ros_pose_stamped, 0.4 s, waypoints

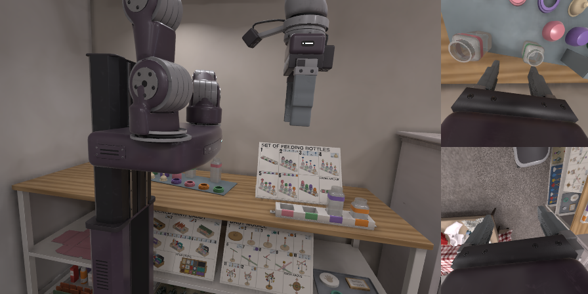R 327 -246 441, 0 0 -100, 0 100 0, 94. L -84 699 173, 0 0 -100, -98 22 0, 62. Base. Camera 272 -676 455, -16 97 -17, 98 18 5
right_pose: {position: {x: 0.3271, y: -0.2463, z: 0.4411}, orientation: {x: 0.000, y: 1.000, z: -0.001, w: 0.001}}
right_gripper: {position: 0.0940}
left_pose: {position: {x: -0.0839, y: 0.6985, z: 0.1730}, orientation: {x: -0.626, y: 0.780, z: 0.000, w: 0.001}}
left_gripper: {position: 0.0619}
base: {forward: 0.0000, left: 0.0000, turn_left: 0.000}

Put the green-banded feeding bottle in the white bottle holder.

right_pose: {position: {x: 0.3276, y: -0.2467, z: 0.4409}, orientation: {x: 0.000, y: 1.000, z: -0.001, w: 0.000}}
left_pose: {position: {x: -0.0835, y: 0.6983, z: 0.1733}, orientation: {x: -0.626, y: 0.780, z: 0.000, w: 0.001}}
base: {forward: -0.0596, left: 0.0003, turn_left: -0.001}
